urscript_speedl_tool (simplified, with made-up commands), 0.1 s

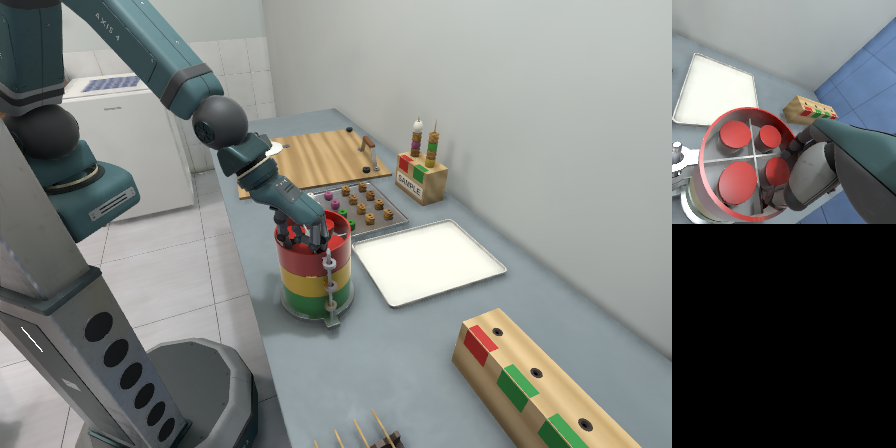R -67 382 463, -4 100 4, 91 5 -41, 28, tips 15 17 125, 15 76 125, 6 43 74. Base. Camera 1382, -1 58 81, 100 2 0

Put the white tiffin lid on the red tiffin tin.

speedl(in_tool([0.029, -0.015, -0.018, 0.00, 0.00, -0.04]), a=5)
rq_move(182)
set_thumb([0.000, 0.000, 0.000])
set_index([0.000, 0.000, 0.000])
set_middle([0.000, 0.000, 0.000])
set_base([0.000, 0.000, 0.00])
